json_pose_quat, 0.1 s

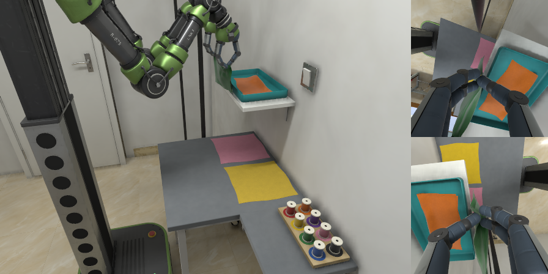R 562 -10 488, 0 0 -100, -100 1 0, 0, tips 0 -7 142, 12 8 145, -12 8 145. L 562 194 488, 0 0 -100, 97 24 0, 0, tips 0 5 143, 12 -7 145, -12 -8 145. Base. Camera 263 -1042 777, 17 85 -50, 98 -21 -3
{"right": {"position": [0.562, -0.010, 0.488], "rotation": [0.002, 0.705, -0.710, 0.001], "gripper": 0.000, "thumb": [0.000, -0.007, 0.142], "index": [0.012, 0.008, 0.145], "middle": [-0.012, 0.008, 0.145]}, "left": {"position": [0.562, 0.194, 0.488], "rotation": [0.000, 0.616, 0.788, -0.001], "gripper": 0.000, "thumb": [0.000, 0.005, 0.143], "index": [0.012, -0.007, 0.145], "middle": [-0.012, -0.008, 0.145]}, "base": [0.000, 0.000, 0.000]}

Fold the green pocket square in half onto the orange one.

{"right": {"position": [0.565, -0.010, 0.485], "thumb": [0.000, -0.003, 0.141], "index": [0.012, 0.003, 0.143], "middle": [-0.012, 0.004, 0.144]}, "left": {"position": [0.565, 0.194, 0.487], "thumb": [0.000, 0.001, 0.141], "index": [0.012, -0.002, 0.143], "middle": [-0.012, -0.003, 0.143]}}
